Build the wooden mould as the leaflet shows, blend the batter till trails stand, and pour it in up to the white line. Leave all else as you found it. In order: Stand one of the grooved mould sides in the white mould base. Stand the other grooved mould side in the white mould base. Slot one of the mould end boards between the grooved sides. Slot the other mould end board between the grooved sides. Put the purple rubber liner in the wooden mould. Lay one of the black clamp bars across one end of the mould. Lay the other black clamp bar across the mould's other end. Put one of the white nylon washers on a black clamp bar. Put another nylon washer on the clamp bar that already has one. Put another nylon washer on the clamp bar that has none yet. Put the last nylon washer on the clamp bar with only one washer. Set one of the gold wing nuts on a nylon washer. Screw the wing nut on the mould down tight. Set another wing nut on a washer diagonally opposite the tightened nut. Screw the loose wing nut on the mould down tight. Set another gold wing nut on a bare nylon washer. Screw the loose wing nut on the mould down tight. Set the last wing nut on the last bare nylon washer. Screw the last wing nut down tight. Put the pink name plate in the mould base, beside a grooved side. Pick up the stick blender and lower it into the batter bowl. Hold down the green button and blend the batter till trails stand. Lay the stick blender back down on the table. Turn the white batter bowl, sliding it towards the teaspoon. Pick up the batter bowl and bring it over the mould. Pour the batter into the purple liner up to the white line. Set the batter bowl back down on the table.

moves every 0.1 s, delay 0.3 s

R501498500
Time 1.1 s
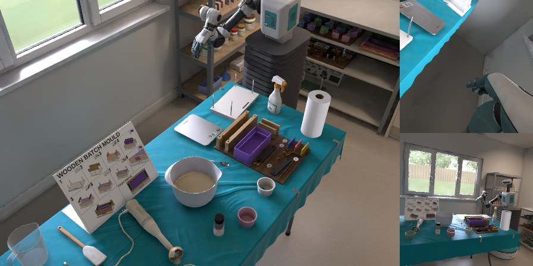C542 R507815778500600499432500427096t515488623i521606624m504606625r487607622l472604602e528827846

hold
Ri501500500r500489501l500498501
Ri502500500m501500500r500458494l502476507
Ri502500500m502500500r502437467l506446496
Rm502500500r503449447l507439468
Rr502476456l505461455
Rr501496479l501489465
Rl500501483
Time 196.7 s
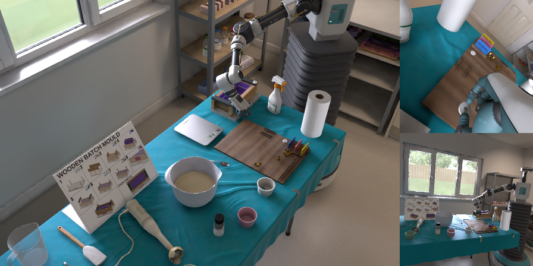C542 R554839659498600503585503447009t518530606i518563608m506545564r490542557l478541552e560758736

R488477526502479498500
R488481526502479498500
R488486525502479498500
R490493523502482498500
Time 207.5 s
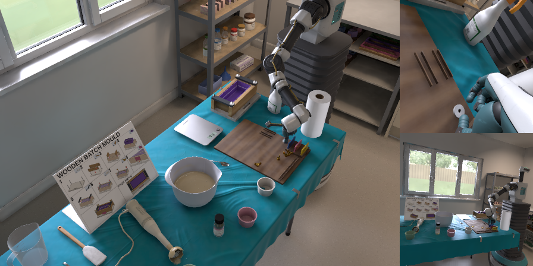C542 R611853628511599498517500598012t517528607i518566608m506543574r490541566l478539559e593771675

R501509500500501500500
R500510500
R500509501
R501505501
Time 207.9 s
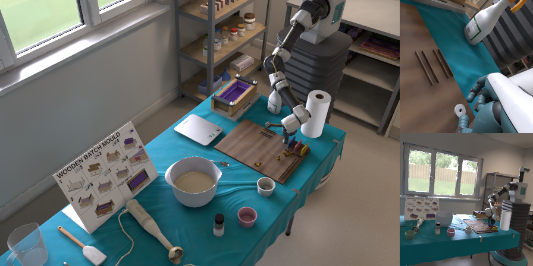C542 R611854628511599498517500598012t517528607i518566608m506543574r490541566l478539559e594772675

R501502501
hold
hold
Rt500505500i500496501
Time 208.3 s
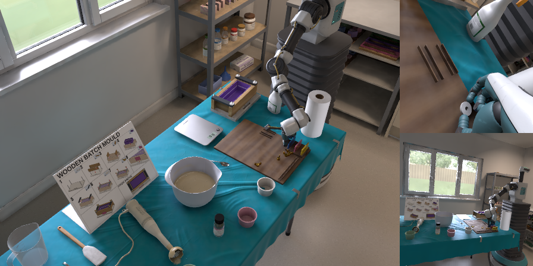C542 R610858628511599498518500598012t517528607i518566608m506543574r490541566l478539559e598776674

hold
hold
Rt500501500i500500501
Rt500500499i500498499m500500499r500500499
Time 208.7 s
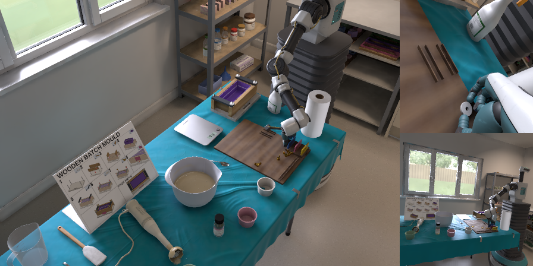C542 R610858628510599498518500598012t517528607i518566607m506543574r490541566l478539559e598776674

Rt501502498i501496498m500500497r500500497l500500498
Rl501500497
Rm500500497r500500497
Rt500502499m500500497r500500497l501501498
